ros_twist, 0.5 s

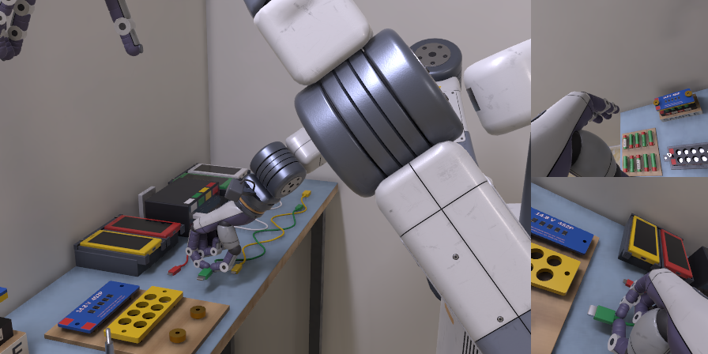R 424 -417 825, 10 17 -98, 85 -52 0, 0, tips 17 37 106, 19 53 107, 6 45 63, -10 42 56, -22 42 51. L 529 -50 1260, 0 0 -100, -100 0 0, 96, tips 15 12 123, 21 -106 124, 4 -106 125, -13 -107 122, -28 -104 102. Base. Camera 364 593 1337, -3 -95 -32, -100 4 0

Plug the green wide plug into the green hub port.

right_twist: {linear: {x: -0.021, y: -0.094, z: 0.062}, angular: {x: 0.01, y: -0.01, z: -0.67}}
right_gripper: {position: 0.000}
right_thumb: {thumb_x: 0.000, thumb_y: 0.000, thumb_z: 0.000}
right_index: {index_x: 0.000, index_y: 0.000, index_z: 0.000}
right_middle: {middle_x: 0.000, middle_y: 0.000, middle_z: 0.005}
right_ring: {ring_x: 0.000, ring_y: 0.000, ring_z: 0.005}
right_little: {little_x: 0.001, little_y: -0.001, little_z: 0.005}
left_twist: {linear: {x: 0.000, y: 0.000, z: 0.000}, angular: {x: 0.00, y: 0.00, z: 0.00}}
left_gripper: {position: 0.096}
left_thumb: {thumb_x: 0.000, thumb_y: 0.000, thumb_z: 0.000}
left_index: {index_x: 0.000, index_y: 0.000, index_z: 0.000}
left_middle: {middle_x: 0.000, middle_y: 0.000, middle_z: 0.000}
left_ring: {ring_x: 0.000, ring_y: 0.000, ring_z: 0.000}
left_little: {little_x: 0.000, little_y: 0.000, little_z: 0.000}
cmd_vel: {linear: {x: 0.000, y: 0.000}, angular: {z: 0.000}}
